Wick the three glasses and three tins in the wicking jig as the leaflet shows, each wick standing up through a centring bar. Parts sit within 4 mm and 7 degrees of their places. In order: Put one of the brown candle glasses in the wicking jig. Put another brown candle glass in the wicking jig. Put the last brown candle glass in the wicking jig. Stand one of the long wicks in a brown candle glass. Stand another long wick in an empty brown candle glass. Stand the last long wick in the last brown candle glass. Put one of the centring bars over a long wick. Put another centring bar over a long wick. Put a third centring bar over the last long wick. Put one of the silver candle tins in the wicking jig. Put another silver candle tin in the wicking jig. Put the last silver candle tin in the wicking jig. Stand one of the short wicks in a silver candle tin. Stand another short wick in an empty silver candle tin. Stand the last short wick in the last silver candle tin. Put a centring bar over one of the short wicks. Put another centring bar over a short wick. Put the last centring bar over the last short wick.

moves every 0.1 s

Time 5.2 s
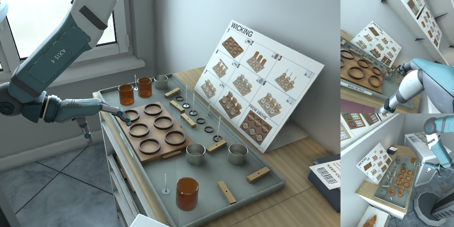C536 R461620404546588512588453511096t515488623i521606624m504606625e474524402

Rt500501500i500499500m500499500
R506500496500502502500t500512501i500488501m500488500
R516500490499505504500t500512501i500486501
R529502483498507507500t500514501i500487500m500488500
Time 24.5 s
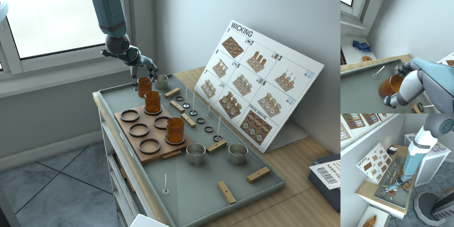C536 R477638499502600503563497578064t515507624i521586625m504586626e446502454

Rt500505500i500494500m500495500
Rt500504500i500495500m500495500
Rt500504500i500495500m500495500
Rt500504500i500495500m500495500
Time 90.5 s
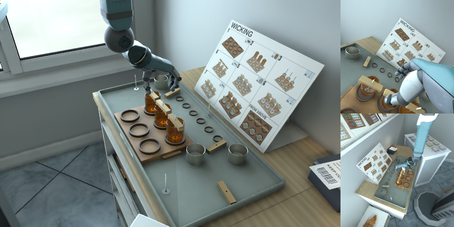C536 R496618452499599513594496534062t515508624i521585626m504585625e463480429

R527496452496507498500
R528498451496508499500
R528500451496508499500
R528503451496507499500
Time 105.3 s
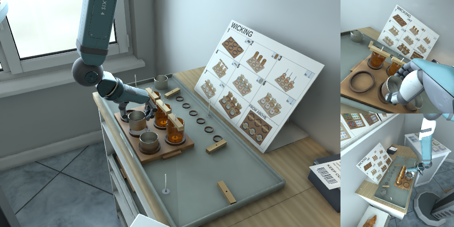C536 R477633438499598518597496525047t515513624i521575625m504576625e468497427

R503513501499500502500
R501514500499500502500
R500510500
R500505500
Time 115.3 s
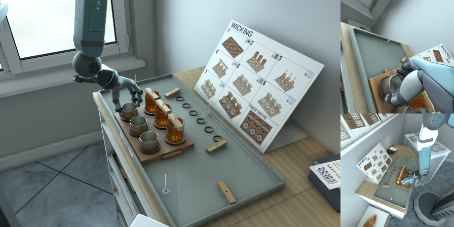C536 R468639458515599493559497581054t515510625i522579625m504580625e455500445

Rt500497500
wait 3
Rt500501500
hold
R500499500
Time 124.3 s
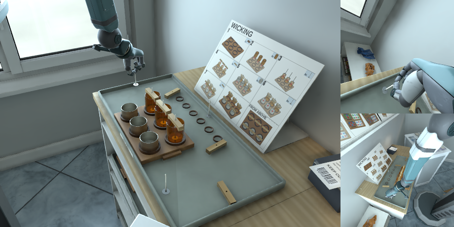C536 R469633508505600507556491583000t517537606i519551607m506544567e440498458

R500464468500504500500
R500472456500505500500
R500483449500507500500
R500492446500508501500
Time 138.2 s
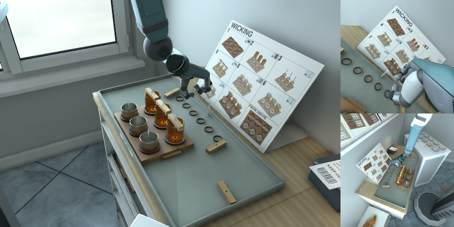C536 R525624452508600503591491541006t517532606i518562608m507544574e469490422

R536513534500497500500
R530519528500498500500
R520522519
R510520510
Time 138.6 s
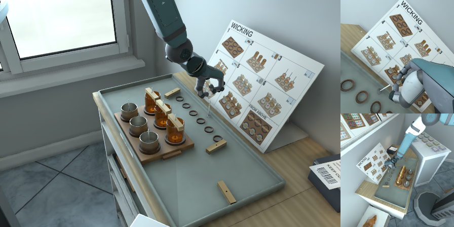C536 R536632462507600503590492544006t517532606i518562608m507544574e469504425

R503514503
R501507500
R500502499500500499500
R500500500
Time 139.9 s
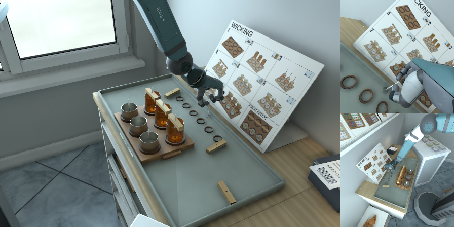C536 R537640463508600504589491544006t517532606i518562608m507544574e468515425

hold
hold
hold
R500500499498498499500
R500500499497496498500
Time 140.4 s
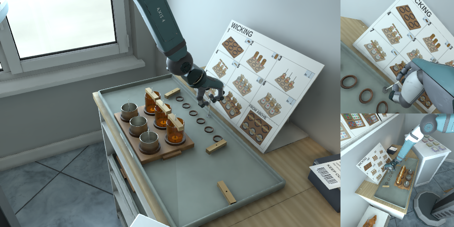C536 R537640463508600503589491545006t517532606i518562608m507544574e468515425

R501499500498497499500
hold
R500500500
hold
hold
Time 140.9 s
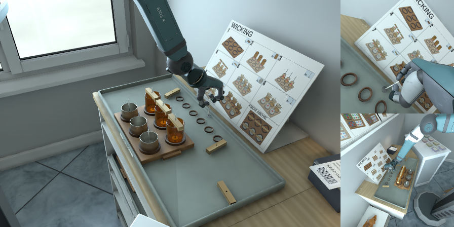C536 R537640463509600501588491547006t517532606i518562608m507544574e468515425

hold
Rt500504500i500495500
R499500500501501501500
Ri500495500
Rt500502500i500495500
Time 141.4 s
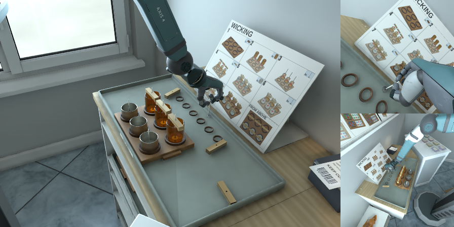C536 R537640463509600502588492546000t517536607i518557608m507544574e468515425

Ri500495500
Rt500497500i501495500
Rt500500499i500499499
Rt501503498i501498498m500500497
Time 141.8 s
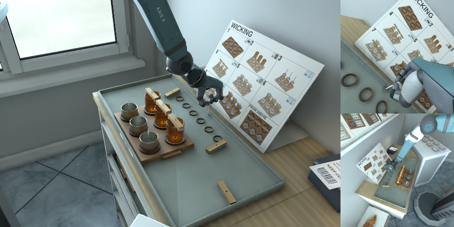C536 R537640463508600502588492546000t517536606i519553607m507544574e468515425

hold
Rm500500497
Rt500501500i500499500m500500497
Rm500500497
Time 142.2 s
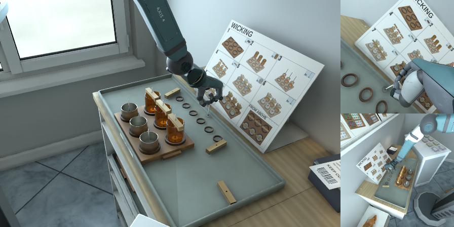C536 R537640463508600502588492546000t518537605i520552607m507544569e468515425

Ri500498500m500500497
Ri500498499
R500497500t500502500
R500486500i500498499
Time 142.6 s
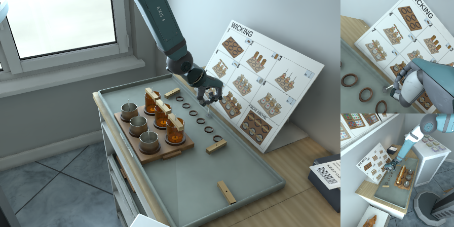C536 R537639463508600502588492546000t518537606i519552607m507544567e468514425

R499472499m500500499
R495459497t500503499
R488452494i500497499
R478452490
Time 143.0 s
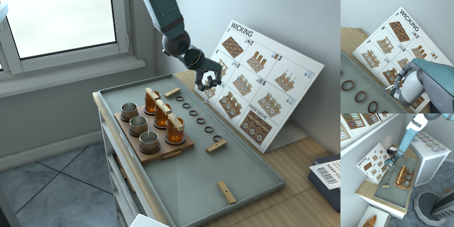C536 R533622461509600502588491546000t517538606i519552608m507544566e468497425

R469457487
R460468483501501501500
R453478479
R449488477
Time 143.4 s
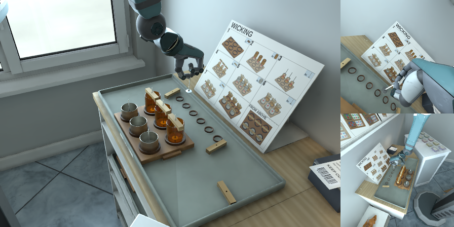C536 R516609453509600503589490545000t517538606i519551608m507544566e464477424

R448496477
R448501477
R448505477500500501500
R449511478
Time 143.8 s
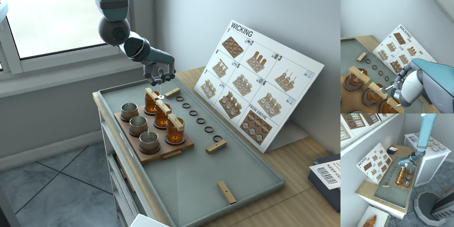C536 R494610444509600504589491546000t517538606i519551608m507544566e462472423

R452518480
R462525484500500501500
R473529489
R485527494
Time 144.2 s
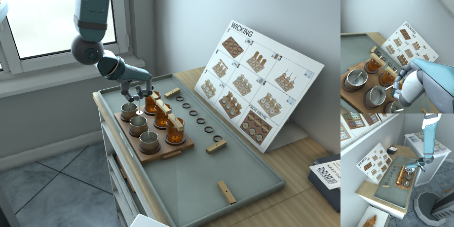C536 R479620437508600504589491546000t517538606i519551608m507544566e465482426

R494521497
R498511499
hold
hold
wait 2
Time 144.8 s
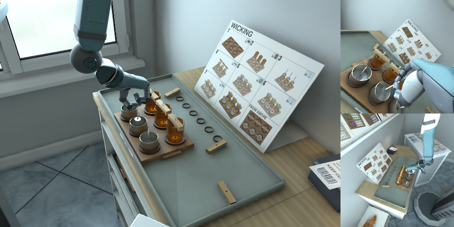C536 R479624437508600504589491546000t517538606i519551608m507544566e466488426

R499509501499497497500
R498518502498494494500
R498522501498495495500
R499521501499497497500
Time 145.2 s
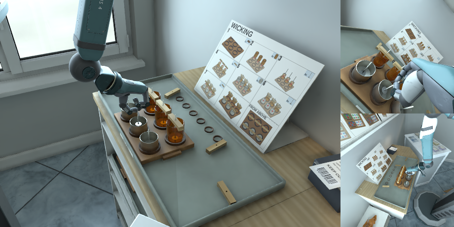C536 R478630437513599502585488551000t517538606i519551608m507544566e467496428

R500516500
R500511500
hold
R500501500
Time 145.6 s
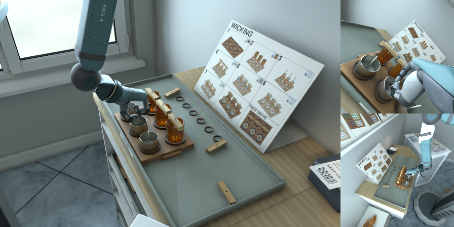C536 R478636438514599502584487552000t517538606i519552608m507544566e467501428

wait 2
Rt500501499i500499499
Rt500499500i500499500
Rt500498500i500502500
Rt500496501i499504500
Rt500493500i499511500m500500502
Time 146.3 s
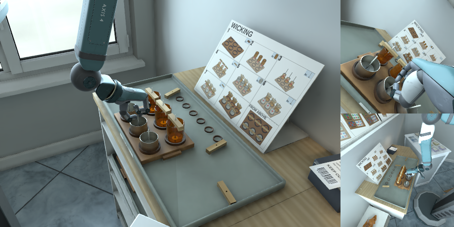C536 R478636438514599502584487552000t517535607i519555608m507544566e467501428

Rt500495501i499509500
Rt500499500i499505500m500500502
Rm499500506
hold
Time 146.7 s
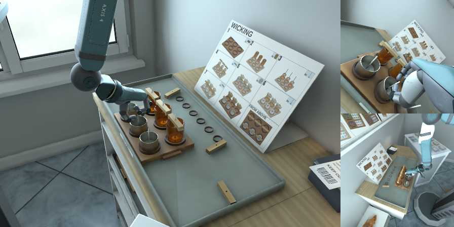C536 R478636438514599502584487552006t517532607i518562608m506543571e467501428

Rm500500502
Rm500500502
hold
R500495500
R500488500
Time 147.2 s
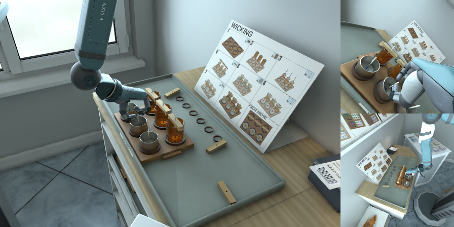C536 R478634438514599502584487552006t517532607i518562608m506543574e467501428

R500484500
R500486499
R500490500
hold
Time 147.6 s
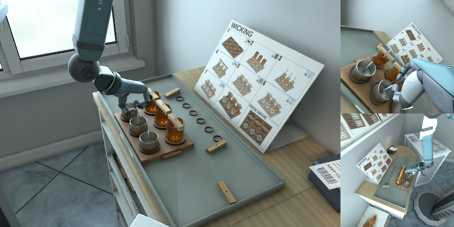C536 R478629438514599502584487552006t517532607i518562608m506543574e467495428

R500499500
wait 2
Rt500499501i500501502m500500501
Rt501493508i499510511m500501511
Rt501477517i498525517m499510532
Rt499464515i501535512m497538546
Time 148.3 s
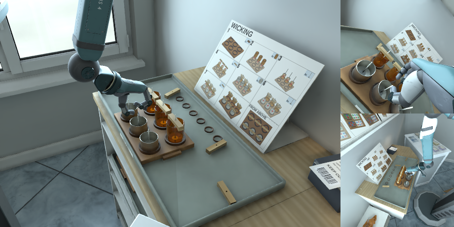C536 R478629438514599502584487552022t518523616i516575621m506544589e467495428

Rt500466507i504528504m498559536
Rt498480500m499551516
Rt498491499i503506500
Rt498496499i502504499
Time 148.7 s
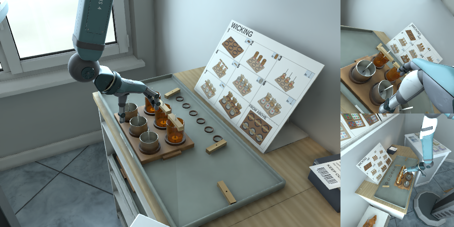C536 R478629438514599502584487552096t516489624i520604625m504604626e467495428

hold
hold
R503487499501501500500t500512501i500489500m500488500
R508474498501503501500t500512501
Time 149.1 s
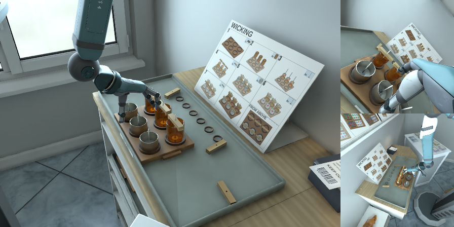C536 R479627437514599503585486551096t515491624i521601626m504602625e467493428

R521471493502507502500t500514501i500489500m500488500
R535475489503512503500t500512500i500489500m500488500
R546485486504515504500t500512500i500488500m500488500
R550495484505515504500t500502500i500500499m500497500
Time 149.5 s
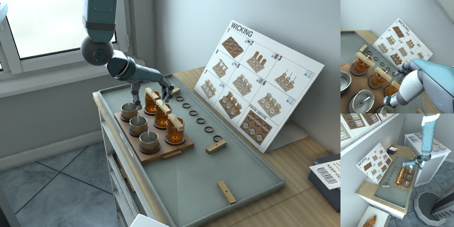C536 R489617435511599505591488540065t515506625i521586626m504587625e468480420

R552499483505515504500t500505500i500499500m500499500
R553499482505515504500i500496500m500495500
R553499482505515503500m500495500
R552501482505514503500t499500500i500499500m500499500
